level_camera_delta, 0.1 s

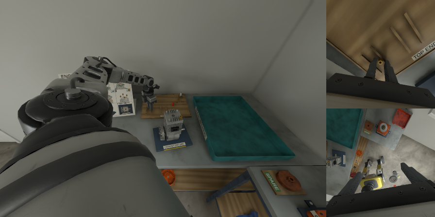R 370 9 -65, 0 100 0, 60 0 -80, 110. L -92 517 580, 0 100 0, 60 0 -80, 21. Base. Head 53 42. Camera 550, 0 67 74, 100 0 0

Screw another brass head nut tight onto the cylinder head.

R500500500 L500500500500500500486 B500500500
